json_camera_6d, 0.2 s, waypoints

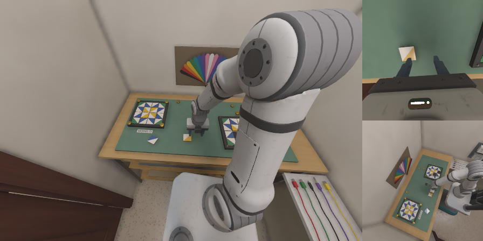R 86 79 704, 0 62 78, 100 2 -2, 58. Base. Camera 672, 0 -62 -78
{"arm": {"position": [0.086, 0.079, 0.704], "rotation": [0.034, -0.784, 0.620, 0.999, 0.024, -0.025], "gripper": 0.058}, "base": [0.000, 0.000, 0.000]}

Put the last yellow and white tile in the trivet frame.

{"arm": {"position": [0.049, 0.079, 0.713], "rotation": [0.034, -0.784, 0.620, 0.999, 0.029, -0.019], "gripper": 0.058}, "base": [0.000, 0.000, 0.000]}
